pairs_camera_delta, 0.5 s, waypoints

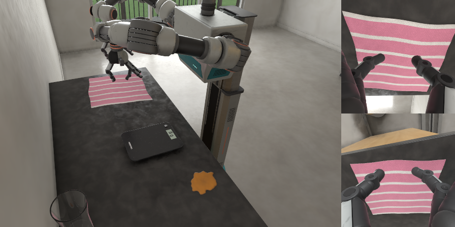R -327 -333 1389, -3 80 61, 95 -16 26, 47, tips 0 -33 145, 23 103 129, 0 31 147, -23 103 129. L -246 -176 1182, -3 79 61, -95 16 -25, 46, tips 0 33 145, 23 -97 134, 0 -31 147, -23 -100 132. Base. Camera 699, 3 -80 -60

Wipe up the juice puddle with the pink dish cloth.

R: position x=+5 y=+73 z=+7 grip=+1 thumb thumb_x=+0 thumb_y=+1 thumb_z=+0 middle middle_x=+0 middle_y=+0 middle_z=+1 | L: position x=-2 y=+53 z=+18 rotation rx=+0.0 ry=+0.1 rz=+0.0 grip=+1 thumb thumb_x=+0 thumb_y=+0 thumb_z=+0 index index_x=+0 index_y=-5 index_z=-4 middle middle_x=+0 middle_y=+0 middle_z=+0 ring ring_x=+0 ring_y=-4 ring_z=-4 | base forward=+0 left=+0 turn_left=+0.0
